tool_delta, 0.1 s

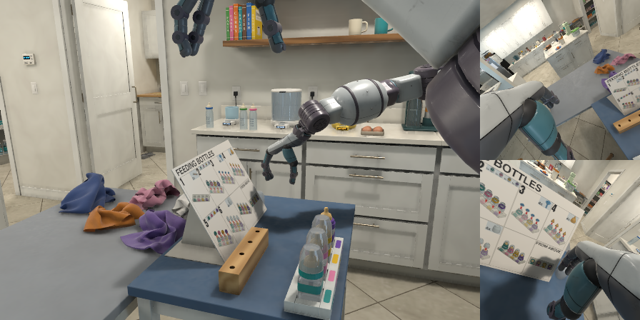R 136 392 1260, 1 100 0, -81 1 58, 74, tips 22 10 153, 30 105 155, 6 105 154. L -12 -32 602, 0 100 0, 96 0 -29, 119, tips 22 14 152, 30 -130 154, 6 -130 154. Base. Camera 535, 0 25 97, 100 2 0

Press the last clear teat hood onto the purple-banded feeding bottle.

R475550518499500499501t500500500i500500500m500500500 L500499500 B500500500
